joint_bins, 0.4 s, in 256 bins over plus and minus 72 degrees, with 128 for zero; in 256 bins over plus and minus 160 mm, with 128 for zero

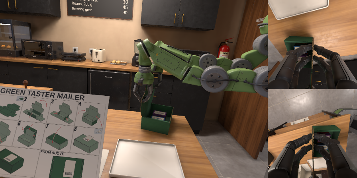R joints 1 37 45 25 62 -136 -128, 658 -164 965, -1 17 -99, -100 -2 0, 0, tips 18 -4 146, 18 9 146, -18 7 146, -18 -6 146. L joints -5 36 36 41 68 -145 -111, 650 107 966, 1 -17 -98, 100 4 0, 0, tips 18 7 146, 18 -6 146, -18 -6 147, -18 7 146. Torso joints 696. Base. Camera 450 873 1243, 30 -91 -28, -94 -34 8

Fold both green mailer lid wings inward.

127 110 142 138 125 130 166 0 128 128 128 128 128 128 128 128 128 128 128 128 126 112 143 133 121 133 163 0 128 128 128 128 128 128 128 128 128 128 128 128 132 128 128 128
